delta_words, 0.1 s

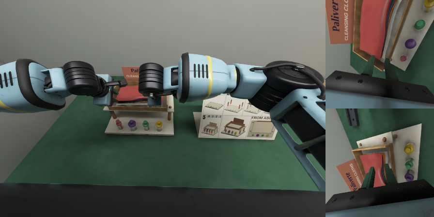R -28 336 375, 1 81 58, -1 58 -81, 28. L -219 335 377, 0 82 58, -1 58 -82, 28. Base. Camera 1371, 0 74 67, 100 0 0

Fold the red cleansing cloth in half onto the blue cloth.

R up 7 near 5 tipaway 0 L up 7 near 5 tipaway 0 B500500500
